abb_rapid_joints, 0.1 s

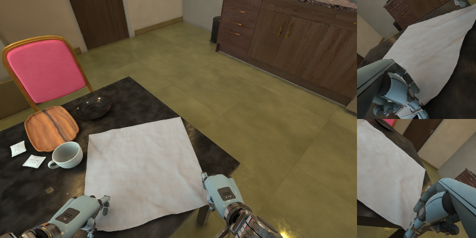R joints -2 39 -45 131 -11 -61 46, 353 -80 790, 0 0 -100, 96 27 0, 24, tips 17 55 128, 17 121 127, 7 70 82, -9 63 72, -20 60 63. L joints -35 49 -9 138 20 -46 21, 260 245 790, -17 4 -99, -96 24 17, 23, tips 17 -56 128, 16 -121 128, 7 -70 81, -9 -63 72, -20 -61 62. Torso joints 419. Head 3 46. Camera 119 4 1378, 69 4 -72, 5 -100 0
T_ROB_R: MoveAbsJ [-2.3,38.7,-44.7,131.5,-11.4,-61.3,46.4], vmax, fine, tool0;
T_ROB_R: g_MoveTo 23.6;
T_ROB_R: Set_thumb [16.7,55.5,127.7];
T_ROB_R: Set_index [16.5,121.4,127.2];
T_ROB_R: Set_middle [6.9,69.8,82.0];
T_ROB_R: Set_ring [-9.0,62.9,71.9];
T_ROB_R: Set_little [-20.4,60.1,63.0];
T_ROB_L: MoveAbsJ [-35.4,49.1,-8.8,137.7,20.0,-46.5,21.1], vmax, fine, tool0;
T_ROB_L: g_MoveTo 22.9;
T_ROB_L: Set_thumb [16.7,-56.1,127.7];
T_ROB_L: Set_index [16.0,-121.2,127.7];
T_ROB_L: Set_middle [6.9,-69.7,81.4];
T_ROB_L: Set_ring [-9.1,-62.8,72.0];
T_ROB_L: Set_little [-20.3,-60.6,62.5];
Set_torso [419.4];
Set_head [3.0,46.0];

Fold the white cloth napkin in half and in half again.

T_ROB_R: MoveAbsJ [0.0,38.7,-43.9,133.3,-7.9,-65.2,45.3], vmax, fine, tool0;
T_ROB_R: g_MoveTo 22.0;
T_ROB_R: Set_thumb [16.3,57.5,127.7];
T_ROB_R: Set_index [16.5,122.1,127.1];
T_ROB_R: Set_middle [7.1,68.8,81.8];
T_ROB_R: Set_ring [-9.1,63.0,71.9];
T_ROB_R: Set_little [-19.7,60.2,63.1];
T_ROB_L: MoveAbsJ [-33.8,50.9,-7.4,140.0,22.4,-50.5,22.4], vmax, fine, tool0;
T_ROB_L: g_MoveTo 21.7;
T_ROB_L: Set_thumb [15.7,-56.4,127.0];
T_ROB_L: Set_index [16.0,-120.8,127.6];
T_ROB_L: Set_middle [7.1,-68.8,81.5];
T_ROB_L: Set_ring [-9.1,-62.7,71.6];
T_ROB_L: Set_little [-19.7,-60.7,62.8];
Set_head [3.1,46.0];
